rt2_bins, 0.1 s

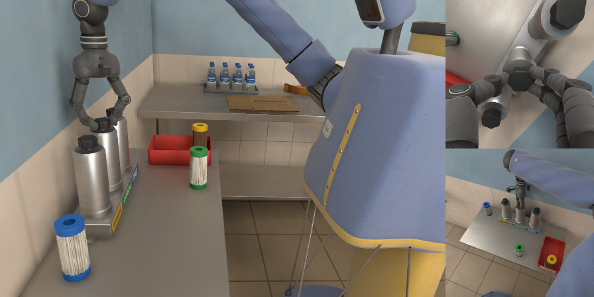R 778 -37 238, 0 -1 -100, 91 42 -1, 30, tips 0 -28 176, 15 25 177, -15 24 177. Base. Camera 583 807 511, -13 -91 -39, -99 12 5

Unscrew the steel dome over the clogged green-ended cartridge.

0 128 128 128 128 128 162 230 128 128 128 128 128 128 128 128 128 128 128 128
